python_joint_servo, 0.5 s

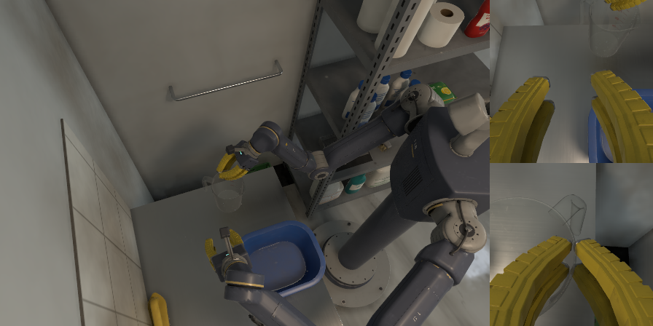R joints 41 -11 -9 103 146 120 -44, 730 -32 156, 67 32 -67, 36 -93 -8, 2. L joints 83 51 -62 86 -98 86 -53, 703 264 305, 32 -65 -69, -89 -46 3, 41. Camera 629 563 1297, 1 -50 -87, -100 -5 1
right.servo_j([0.707, -0.190, -0.151, 1.791, 2.554, 2.089, -0.763])
right.gripper.move(0.002)
left.servo_j([1.446, 0.886, -1.073, 1.500, -1.715, 1.497, -0.929])
left.gripper.move(0.041)

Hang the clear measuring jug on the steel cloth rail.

right.servo_j([0.882, -0.137, -0.204, 1.794, 2.499, 2.324, -0.780])
right.gripper.move(0.000)
left.gripper.move(0.040)
